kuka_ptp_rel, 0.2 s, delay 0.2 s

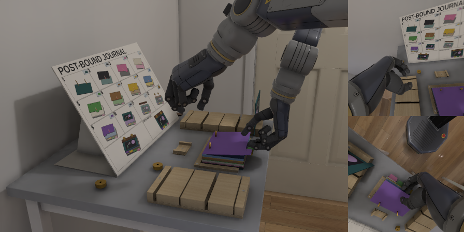R joints 3 90 -120 82 75 -58 -92, 516 -1 59, 81 0 -59, -59 0 -81, 17, tips 15 31 124, 24 64 126, 6 61 125, -10 40 61, -22 40 55. L joints 42 91 -97 85 62 -52 79, 630 161 191, 9 -33 -94, -95 -30 1, 26, tips 15 -26 124, 24 -67 125, 7 -67 126, -10 -41 66, -22 -39 60. Torso joints 595. Base. Camera 445 814 414, 30 -89 -34, -95 -31 -3

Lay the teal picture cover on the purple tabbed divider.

R: PTP_REL {A1 0.10, A2 0.28, A3 -0.06, A4 2.30, A5 -0.88, A6 -0.60, A7 2.21}
R: GRIP(15.1)
R: SET_ring({ring_x 0.0, ring_y -0.4, ring_z 1.4})
L: PTP_REL {A1 -0.03, A2 -0.35, A3 -0.27, A4 -0.07, A5 -0.43, A6 0.26, A7 0.19}
L: GRIP(26.3)
SET_torso({t1 3.2})
